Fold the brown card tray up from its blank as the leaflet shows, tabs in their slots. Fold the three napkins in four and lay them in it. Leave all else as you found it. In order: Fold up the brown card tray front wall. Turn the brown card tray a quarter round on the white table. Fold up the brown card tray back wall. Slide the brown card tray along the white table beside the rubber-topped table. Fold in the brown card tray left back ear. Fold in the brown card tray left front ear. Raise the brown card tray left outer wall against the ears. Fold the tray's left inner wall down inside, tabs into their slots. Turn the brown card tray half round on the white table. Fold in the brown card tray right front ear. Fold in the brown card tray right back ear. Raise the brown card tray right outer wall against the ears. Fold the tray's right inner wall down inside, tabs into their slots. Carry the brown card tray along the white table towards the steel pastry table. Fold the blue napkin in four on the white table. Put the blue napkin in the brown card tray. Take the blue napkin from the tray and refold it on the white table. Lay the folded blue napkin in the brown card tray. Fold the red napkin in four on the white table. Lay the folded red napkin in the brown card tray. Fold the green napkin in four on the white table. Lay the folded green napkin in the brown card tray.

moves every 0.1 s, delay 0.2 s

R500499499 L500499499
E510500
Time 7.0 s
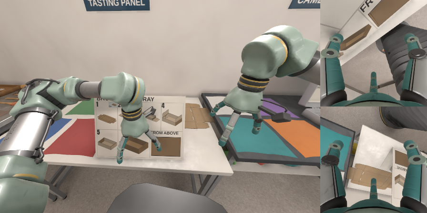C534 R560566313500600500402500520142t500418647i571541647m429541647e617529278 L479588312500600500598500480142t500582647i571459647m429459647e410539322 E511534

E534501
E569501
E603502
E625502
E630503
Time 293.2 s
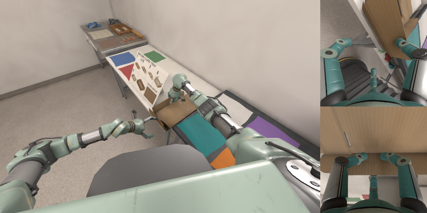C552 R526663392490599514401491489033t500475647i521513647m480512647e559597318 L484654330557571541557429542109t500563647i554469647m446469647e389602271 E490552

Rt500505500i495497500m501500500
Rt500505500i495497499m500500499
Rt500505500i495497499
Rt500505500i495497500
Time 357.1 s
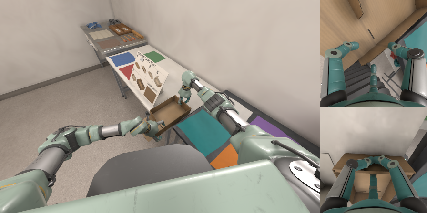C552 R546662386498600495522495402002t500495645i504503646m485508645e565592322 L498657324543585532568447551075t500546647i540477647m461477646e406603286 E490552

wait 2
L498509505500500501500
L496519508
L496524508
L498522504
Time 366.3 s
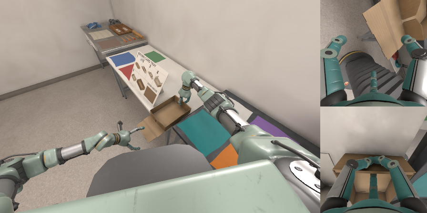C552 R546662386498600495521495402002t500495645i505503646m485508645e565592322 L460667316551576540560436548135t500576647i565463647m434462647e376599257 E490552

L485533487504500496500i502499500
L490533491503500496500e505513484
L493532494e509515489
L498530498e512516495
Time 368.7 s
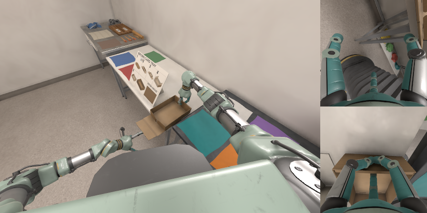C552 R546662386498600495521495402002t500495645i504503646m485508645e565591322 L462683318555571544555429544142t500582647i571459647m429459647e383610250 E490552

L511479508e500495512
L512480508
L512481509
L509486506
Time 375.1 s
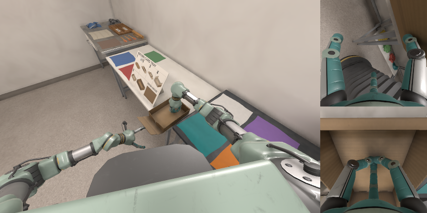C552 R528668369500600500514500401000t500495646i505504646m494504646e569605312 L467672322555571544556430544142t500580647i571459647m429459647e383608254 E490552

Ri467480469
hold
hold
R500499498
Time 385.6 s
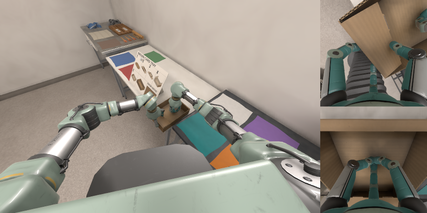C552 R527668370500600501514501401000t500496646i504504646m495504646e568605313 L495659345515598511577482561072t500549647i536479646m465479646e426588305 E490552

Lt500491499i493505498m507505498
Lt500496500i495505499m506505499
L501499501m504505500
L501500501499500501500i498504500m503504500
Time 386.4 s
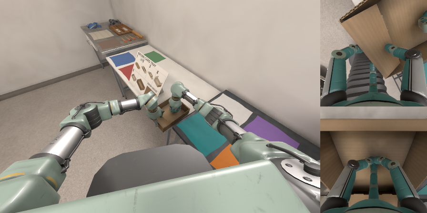C552 R528668370500600501514501401000t500496646i504504646m495504646e568605313 L495659345512599509578485561054t500538646i528482646m472482646e427587305 E490552

L499508500495500507500
L499508499495500506500
L499507499496500505500
L499507499497500504500m501503499
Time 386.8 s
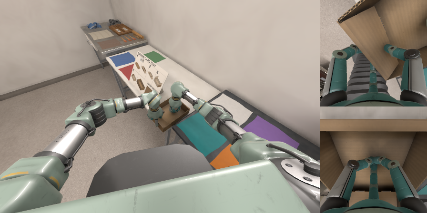C552 R527668370500600501514501401000t500496646i504504646m495504646e568605313 L494661345504600504579494561048t500536646i526484646m475483646e432586307 E490552

L498507499
L498507499
L498507498
L498506498i500501500
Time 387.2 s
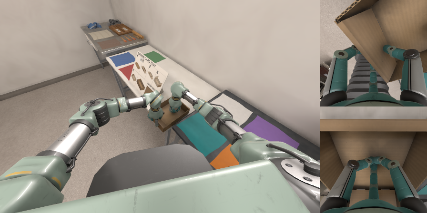C552 R527668370500600501514501401000t500496646i504504646m494504646e567605313 L494663344500600501579499562043t500534645i524485645m477485645e436585308 E490552

L497506498t500496500i498502500m503502500
L497506498i497503499m504503499
L497505498i496502499
L498504498t500497500i496502499m503502499
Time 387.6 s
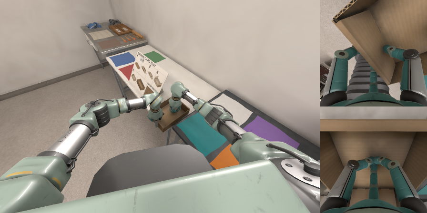C552 R527668370500600501514501401000t500496646i504504646m494504646e567605313 L493664344500600501579499562040t500532645i523487645m478487645e436586307 E490552

L498504499t500497500m503502500
Lt500496500i498502500
hold
L499502499t500496500i498502500m502502500
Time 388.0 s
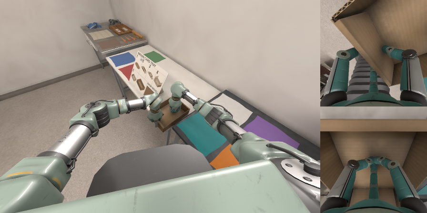C552 R527668370500600501514501401000t500496646i504504646m494504646e567605312 L493665343500600501579499562033t500530645i519489644m481489644e436587307 E490552

L499502499t500495499i496502499m504503499
Lt500494499i495503499m505503499
L499502499t500493498i494504498m506504498
Lt500492498i494505498m506505498
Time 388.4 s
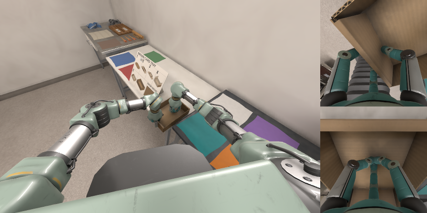C552 R527668370500600501514501401000t500496646i504504646m494504646e568605312 L493665343500600501579499562029t500528645i517490644m483490644e436587307 E490552

Lt500491497i494505497m506505497
L499502499t500490497i494506497m506506497
Lt500489496m507507496
Lt500488496i494507496
Lt500487496i493508496m507508495
Lt500486496i492509495m508509495
L498501499499500500500t500486495i492509494m508510494
L498500498t500485494i491510493m509510493
L498499498t500484494i491511493m509511493
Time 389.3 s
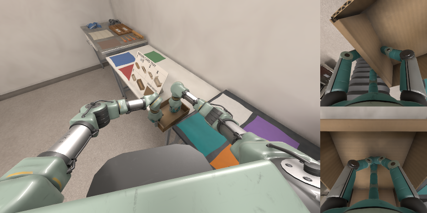C552 R527668370500600501514501401000t500496646i504504646m494504646e568605313 L493666343500600501579499562023t500527646i513491644m487491644e436587307 E490552

L498499498498499501500t500483493i491511493m509511493
hold
Lt500481492i491511493m509512493
L499499499t500480491i491512492m509513492
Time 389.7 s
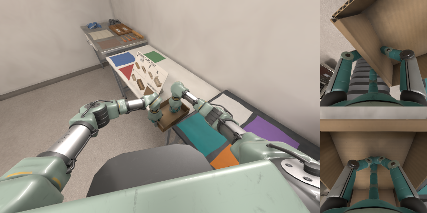C552 R527668370500600501514501401000t500496646i504505646m494504646e568605312 L492665343500600500579500562019t500527645i510492642m490492643e435587307 E490552

hold
Lt500478490i490513491m510514491
hold
Lt500476489i489514491m511515490
Lt500475488i489515490m512516489
Lt500474487i488515489
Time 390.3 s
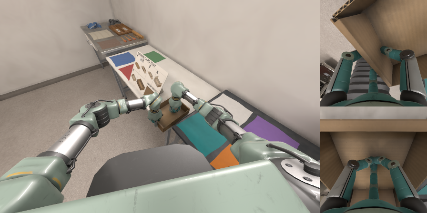C552 R527668370500600501514501401000t500496646i504505646m494504646e568605312 L492665343500600499578500562018t500527645i510493642m490493642e435587307 E490552

Lt500473486i488516489m512516488
Lt500472485i487516488m513517487
hold
Lt500473485i487517487m514517487
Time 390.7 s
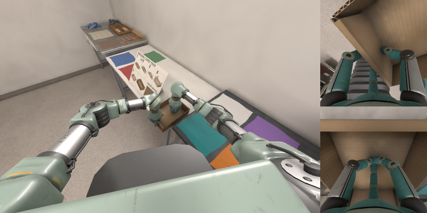C552 R527668370500600501514501401000t500496646i504505646m494504646e568605312 L492665343500600499578500562016t500526645i509493642m491493642e435587307 E490552

Lt500473485i486516487m515517486
R500509497 Lt500478488i486515488m515515487
hold
hold
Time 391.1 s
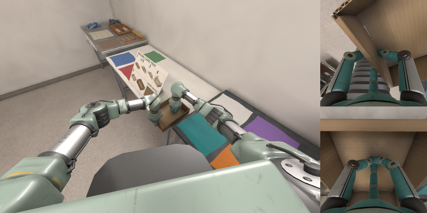C552 R528668370500600501514501401000t500496646i504504646m495504646e568605312 L492666342499600499578501562004t500516642i506496640m494496640e436587307 E490552

hold
L501498501501501499500
L501499501
L502500501501501500500
L502501501501501500500
L502502501
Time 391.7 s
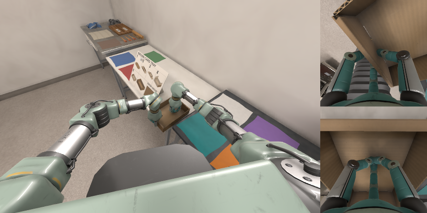C552 R528668370500600501514501401000t500496646i504504646m494504646e568605312 L492666343500600499579501562004t500516642i506496641m494496641e435587307 E490552

L502503501500501500500
L502504501500501501500
R500510497 L502505501
L501505501499500501500
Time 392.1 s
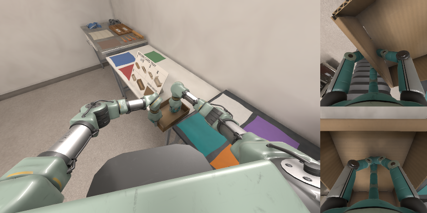C552 R528668370500600501514501401000t500496646i504504646m494504646e568605313 L492666343499600499579501561004t500515642i506496641m494496641e436587307 E490552

hold
hold
Lt500483490i480512483m520513483
hold
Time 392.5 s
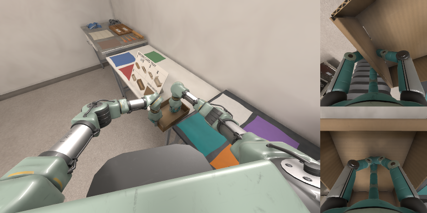C552 R528668371500600501514501401000t500496646i504504646m494504646e568605313 L492666343498600498579503561003t500515642i506496641m494495641e437587307 E490552

hold
L501504500501500499500t500482491i479514483m521514483
L502503500502500498500t500487494i485510489m516511489
L502502500t500496498i494504497m506504497
L502502501t500501500i501500500m499500500
L503501501t500503500i502500500m498500500
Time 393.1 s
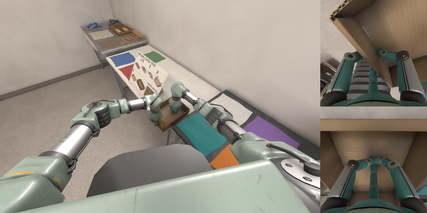C552 R528668371500600501514501401000t500496646i504504646m494504646e568605313 L492666343499600499579502561004t500514642i505494641m495494641e437587307 E490552

L503500501t500503500i503499500m497499500
L503498501t500503500
L502497501t500501500
Lt500498500m498502500
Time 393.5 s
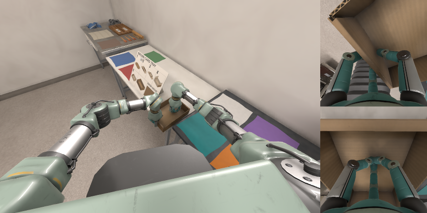C552 R528668370500600501514501401000t500496646i504504646m494504646e568605313 L493666343500600500579501562010t500517642i507492642m493492642e436587307 E490552

Li502502499m498502499
Li501503499m498503499
Li501503499
hold
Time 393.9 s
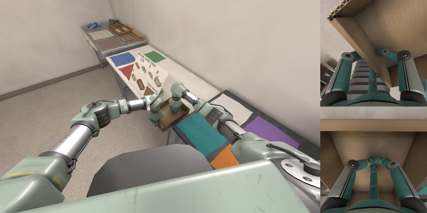C552 R528668370500600501514501401000t500496646i504504646m494504646e568605312 L493666343500600500579501562012t500516642i509491641m491491642e437587307 E490552

Li501504499m499504499
Lt500506501i510499502m490499502
L500498501501500499500t500509503i516497504m485497504
L500497501t500510503i519495505m482495505
L499497500t500507503i516495504m484495504
L499489500i506496502m493496502
L499474500t500502501i499498501m501498501
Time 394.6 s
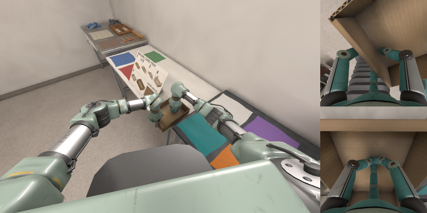C552 R528668370500600501514501401000t500496646i504504646m494504646e568605312 L493666343500600500579500562033t500524645i522489645m478489645e436587307 E490552

R500510497499500500500 L500461501t500496500i491502500m509502500
L501455501i493502500m507502500
L502463501t500495500i495502500m505502500
L502476501t500496500i495503500m505503500
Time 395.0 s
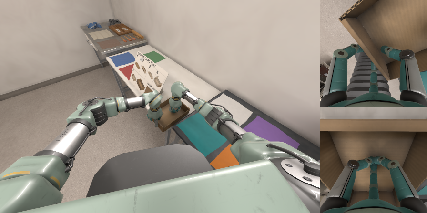C552 R528668370500600501514501401000t500496646i504504646m494504646e568605312 L493661343500600501579499561044t500528647i528485647m472485647e434583308 E490552

L503489502t500496500i495503500m505503500
L503496502t500496500i495503500m505503500
L503498503t500496501i495503500m505503500
L502498502t500496501i495503500m505503500
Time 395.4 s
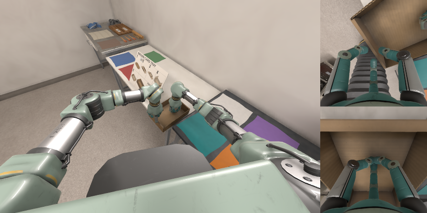C552 R528668370500600501514501401000t500496646i504504646m494504646e568605312 L493650344500600501579499562030t500522646i520488647m480488647e433577310 E490552

L502500502t500495500i495503500m505503500
L501503501t500494499i495503499m505503499
L501505501t500494499i495503499m505503499
L500504500t500493497i491505495m509505495
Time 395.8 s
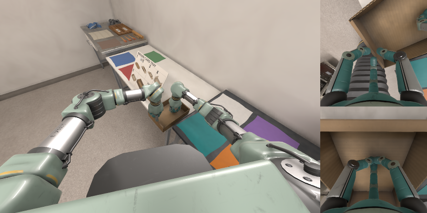C552 R528668370500600501514501401000t500496646i504504646m494504646e568605312 L494649344500600501579499562016t500516647i514492647m486492647e434577311 E490552

Lt500498500i498501500m502501500
Lt500493497i491505495m510505495
Lt500501501i501499502m499499502
Lt500494497i492505495m508505495
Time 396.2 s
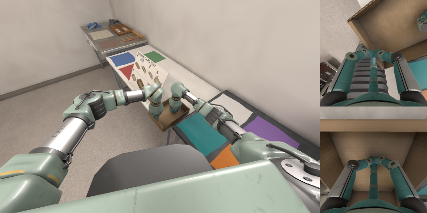C552 R528668370500600501514501401000t500496646i504504646m494504646e568605312 L495651345500600501579499562001t500509645i507496645m493496645e435577310 E490552

L500500500t500502501i502499501m498499501
L500502500i502499501m498499501
L499504500
L499506500
L499507500
L499507500
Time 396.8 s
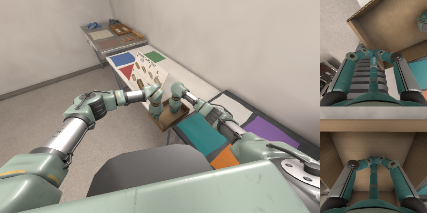C552 R528668370500600501514501401000t500496646i504504646m494504646e568605312 L495651345500600501579499562003t500510646i508496646m492495646e435578310 E490552

L499508500
L499510500499499500500i500499501
L499512500m500499501
Lm500499502
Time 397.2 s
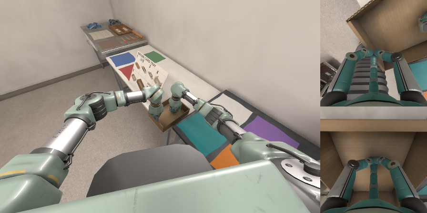C552 R528668370500600501514501401000t500496646i504504646m494504646e568605313 L495652345500600501579499561003t500510646i509496646m492496646e435579310 E490552

L500500500500500500500i501498502
Lm500498502
hold
L499501500
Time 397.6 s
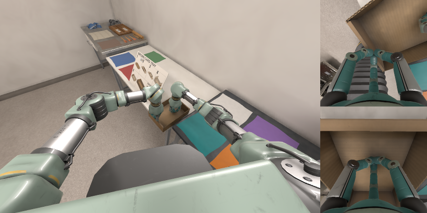C552 R528668371500600501514501401000t500496646i504504646m494504646e567605313 L495653346500600500578500562003t500510646i508496646m492496646e435579311 E490552

Lm499500501
hold
R500504497 L499500499t500506500i507496501m493496501
R501487496 L498498498t500513501i515492501m485492501
R502468495t500526482i469480471m532481471 L497495497501500499500t500512500i516491500m483491500
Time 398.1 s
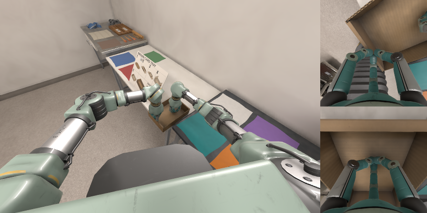C552 R527668370500600501514501401000t500496646i504504646m494504646e567605313 L495652345501600500579499562003t500510646i508495647m492495647e435578310 E490552

R502449495t500515489i480487483m521488483 L496493495i515492500m484492500
R503440494t500497498i499498496m502498496 L496491494502500498500t500502500
R504442491t500488500i510504500m491505500 L495492494503500497500t500507500i506497500m494497500
R504448489500502500500t500493501i506503501m495503501 L495494495504500495500t500507500i501499500m499499500
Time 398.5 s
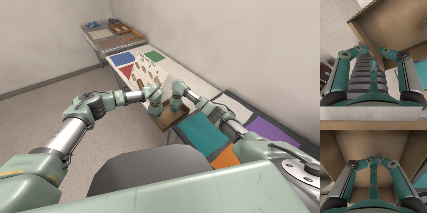C552 R528661368500600500514500401000t500495646i505504646m494504646e571603311 L494651343501600501579499562034t500522646i522487647m477487647e433578308 E490552

R504459486500508500500t500488502i512507502m489507502 L495497495505500494500m501500500
R505470484499515500500t500484501i516509501m485509501 L496499496505500494500i499501500
R506479481499521500500t500477500i520512500m479512500 L496501496504500494500
R506484479499523500500i516509500 L497504496504500494500
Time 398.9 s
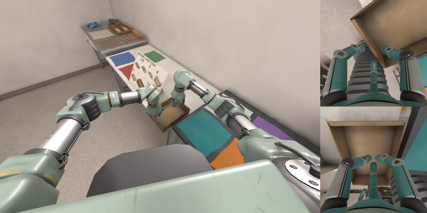C552 R529644366500600501512501401013t500485646i512507646m488507646e578595315 L493650343506600505578493562045t500529646i527484647m473484647e428578308 E490552

R506487478500523500500m490506500 L496508496505500494500
R506488477500523500500t500497500 L497512497505500494500
R506489477500523500500 L497518497
R506489477499523500500 L498521498
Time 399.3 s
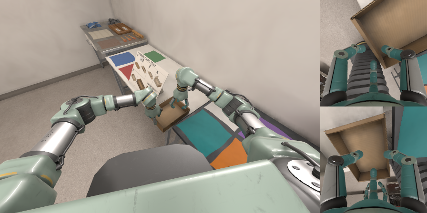C552 R531638359500600500487500401057t500463646i532518647m468518646e585591315 L492651342512599510578484561044t500530646i526485647m474485647e422581305 E490552

R506489478499523500500e514492497 L499523498
R506489478499522500500 L500520499t500494500i495503500m505503500
R506488478500522500500 L500515499t500499499i498501499m502501499
R506488478500522500500 L499509499t500491497i487507495m512507495
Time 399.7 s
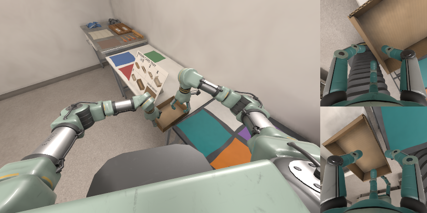C552 R534635352500600500462500408060t500462647i533519647m467519646e592587314 L492657342516598512577480561044t500530646i526485647m474485647e421587303 E490552

R506488477500523500500 Lt500496500i496502500m504502500
R506488477499523500500 Lt500498501
R506489477499523500500 Lt500499502i500500503m500500503
R506489478499523500500 Lt500497501i497502501m502502501
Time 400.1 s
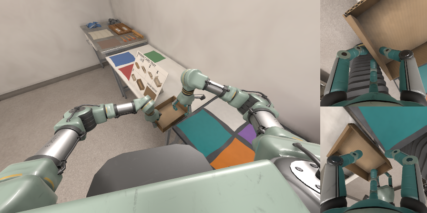C552 R536631345500600500440500420060t500462647i533519647m467519646e597583312 L492662341516598512577480561026t500523645i518490644m482489644e421589302 E490552

R506489478500523500500 L500499499t500496500i496502500m504502500
R506489478500523500500 Lt500495500i495503500m505503500
R506488478500523500500 Lt500495500i495503500m505503500
R506488477499522500500 Lt500495500i495503500m505503500
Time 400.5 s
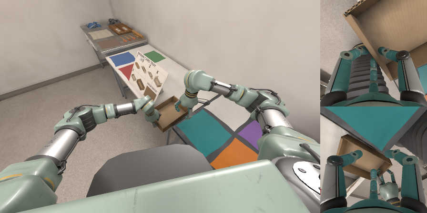C552 R538628338500600500421500438060t500462647i533519647m467519646e602578311 L492662342516598512577480561024t500520647i517490647m483490647e421589302 E490552

R505488477499522500500 Lt500495500i495503500m505503500
R505490479499520500500e507491497 Lt500500499i495503500m505503500
R503493486500514500500e504496498 Lt500501499i494504499m506504499
Li494505499m506504499
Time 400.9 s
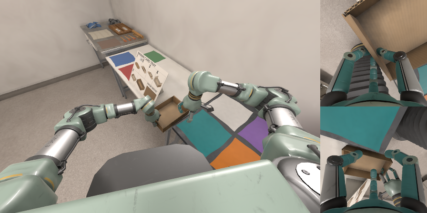C552 R540625331499600500408499461060t500462647i533519647m467519646e606573310 L492662342516598512577480561014t500516647i512492647m487492647e422589302 E490552

L499499499i494504499m506504499
Lt500495498i495504497m505504497
R499498499 Lt500484493i482511487m517511487
Lt500474486i472517475m528517475
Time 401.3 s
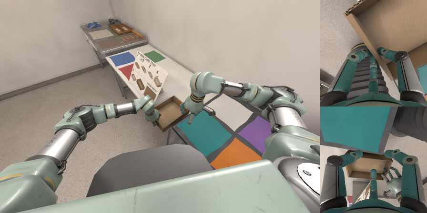C552 R541623328499600500404499472060t500462647i533519647m467519646e608572309 L492662342516598512577480561009t500519647i507495648m492495648e422589302 E490552

Lt500471482i468519469m531518470
hold
R498498499 L499498498m530519471
hold
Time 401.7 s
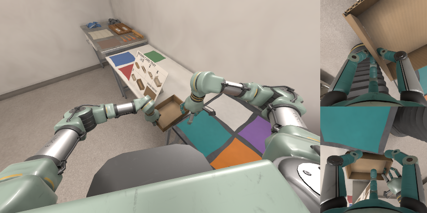C552 R541623328499600500404499472060t500462647i533519647m467519646e608572309 L492662342516598512577480561003t500516646i505496646m495496646e422589302 E490552

hold
hold
L498489497
R499498498 L497481495
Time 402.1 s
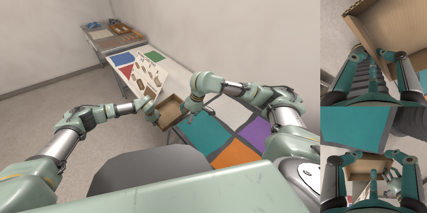C552 R541623328499600500404499472060t500462647i533519647m467519646e608572309 L492662341515598512577480561003t500515646i505496646m495496646e421589302 E490552

L494474493
L490473490
L484475486501501499500
L479476482
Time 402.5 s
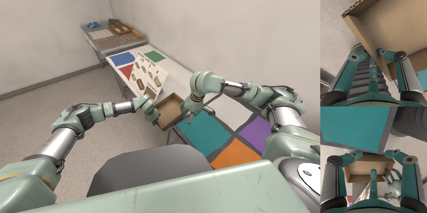C552 R540623328499600500404499472060t500462647i533519647m467519646e608572309 L491658340515598512577480561003t500515646i505496646m495496646e419587302 E490552

L473478477
L470479474500501500500
L468480472
L467480473
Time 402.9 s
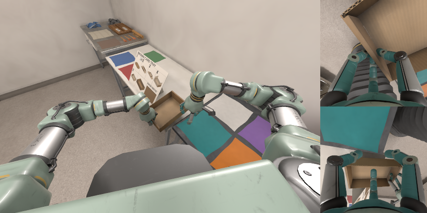C552 R540623328499600500404499472060t500462647i533519647m467519646e608572309 L485650336516598513577479560003t500515646i505496646m495496646e411582301 E490552

L466481473
R499499499 L466482474
L466483475
L467483476
